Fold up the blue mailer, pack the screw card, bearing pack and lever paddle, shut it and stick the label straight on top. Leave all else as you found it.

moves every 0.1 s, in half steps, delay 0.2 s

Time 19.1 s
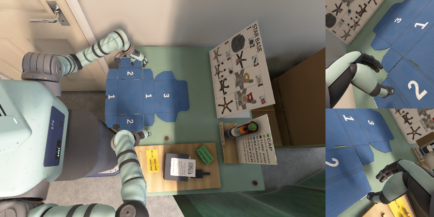C573 R486719277486599494589515543036t513515604i517564605m504564605e486626211 L480719375493600497400494506048t513492605i518431605m504430606e397709369

R533464453506488491500 L502488441490522476500e489520457
R531462453506488491500 L502488441490524476500e492520456
R529462450506490491500 L500488443492524476500
R529464448506490491500 L500488441492522476500
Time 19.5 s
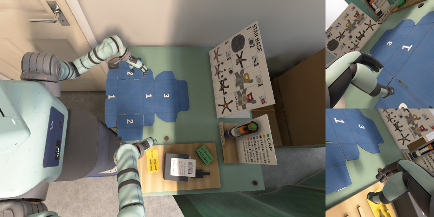C573 R494710266494600498586507551036t513515604i518564606m504564605e483620196 L481716362511599490404513524049t513492605i518430605m504430606e394713360

R531464451506488491500 L502488441490522476500
R531464451506488491500 L502488441490524474500e498514455
R531462451506488491500 L502488443492524474500e493508468
R531462451506490491500 L504488444490522476500e483498495
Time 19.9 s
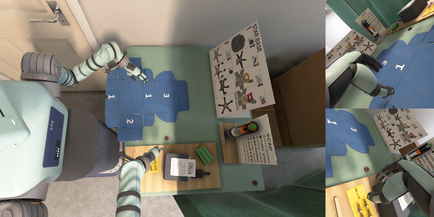C573 R502701254502600503581497559036t513515604i518564606m504564605e475614177 L482714347528593479415535540049t513492605i518430605m504430606e391717348

R531462453506490491500e461500442 L502490443490522476500e481494507
R531464453506488491500e462500451 L501490445490524476500
R520474467505492493500 L501492462493516483500
R508488487 L501496484497506493500
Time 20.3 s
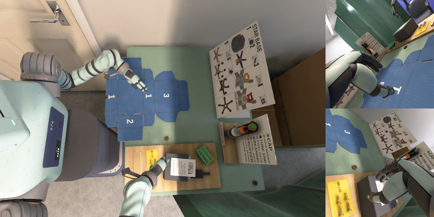C573 R509693244508599508575489566036t513515604i518564606m504564605e466612165 L484711334541585467432553551049t513492605i518429605m504430606e388717347

hold
hold
hold
hold
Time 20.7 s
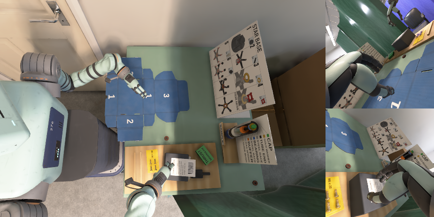C573 R512691240510599510573486567036t513515604i518564606m504564605e464611164 L484710330544582463438557553049t513492605i518429605m504430606e388718346

R496500499 L496496499
R496500501
L496498499
hold
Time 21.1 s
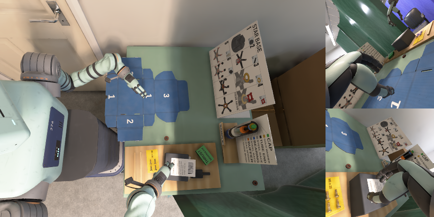C573 R512691241510599510573486567036t513515604i518564606m504564605e464611164 L484710330543582463438557553049t513492605i518429605m504430606e388717346

R498498500
hold
B498500502
B492502513
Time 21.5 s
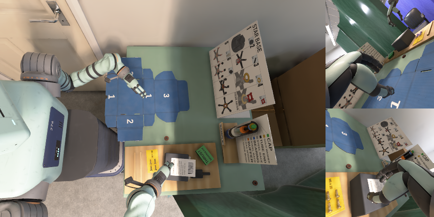C573 R511691241510599510573486567036t513515604i518564606m504564605e464611164 L484710330543582463438557553049t513492605i518429605m504430606e388717346

B481504530
B470506545
B463507556
B460508561
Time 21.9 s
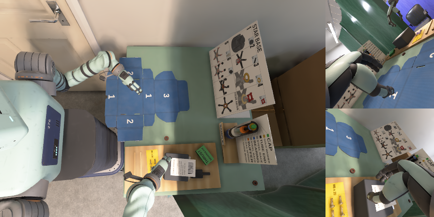C573 R508692249509599511568486572036t513515604i518564606m504564605e465612168 L475711337545582466434557549049t513492605i518429605m504430606e380717346

B461507560
B467506552
B476505539
B487503521
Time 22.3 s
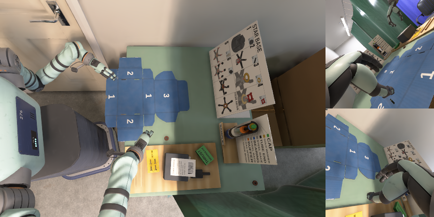C573 R490691273508599512554486583036t513515604i518564606m504564605e464611185 L441710353552582474427558536049t513492605i518429605m504430606e349717345

hold
hold
hold
hold
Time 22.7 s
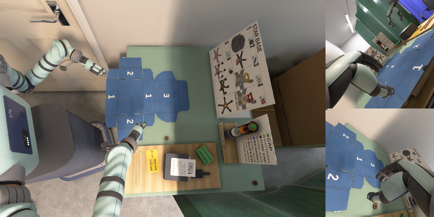C573 R485691280507599512550486586036t513515604i518564606m504564605e464612192 L432710357553582477425558532049t513492605i518429605m504430606e337717343

hold
hold
hold
hold
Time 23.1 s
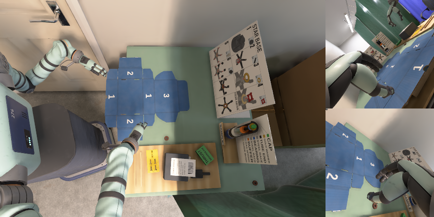C573 R485691279507599512550486586036t513515604i518564606m504564605e464612192 L433710357553582477425557532049t513492605i518429605m504430606e337717343

hold
R494496501501502504500
R487496506506508513500
R477498514512516524500
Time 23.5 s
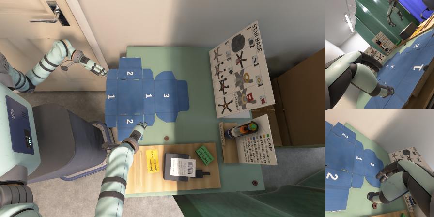C573 R486691279506599512550486585036t513515604i518564606m504564605e464612192 L433710357553582477425557532049t513492605i518429605m504430606e337717343

R468498523517524540500e507510505
R458494529523530555500e507508507
R451488536527538568500e509516508
R448480544530548582500e510518504
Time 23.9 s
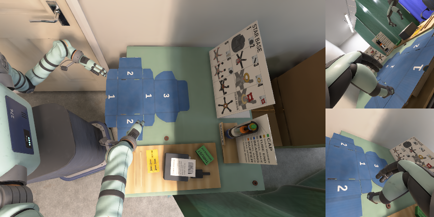C573 R478691285480594526568494573036t513515604i518564606m504564605e465613193 L433710357553582477425557532049t513492605i518429605m504430606e337717343

R447468549532556595500e510522510
R450460552532560607500e511526506
R460452554530564619500e511528506 L498496500
R472444554528568631500e515532509
